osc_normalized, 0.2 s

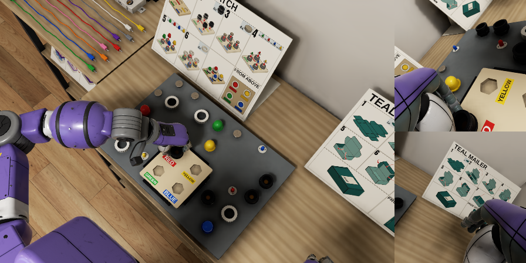R 500 -180 269, 0 0 -100, 100 0 0, 96, tips 15 -12 123, 21 106 124, 4 106 125, -13 107 122. L 533 244 56, 0 0 -100, -91 42 0, 17, tips 15 -25 124, 15 -69 125, 6 -45 63, -10 -43 56. Base. Camera 350 -79 987, 26 33 -91, 77 -63 0

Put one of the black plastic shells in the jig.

[0.000, 0.000, 0.000, 0.000, 0.000, 0.000, -1.00, 0.000, 0.000, 0.000, 0.000, 0.000, 0.000, 0.000, 0.000, 0.000, 0.000, 0.000, 0.000, 0.000, 0.000, 0.000, 0.000, 0.000, 0.000, 0.95, -0.002, 0.018, 0.005, -0.003, -0.015, 0.003, 0.000, 0.000, 0.000, 0.000, 0.000, 0.000, 0.000, 0.000, 0.000]
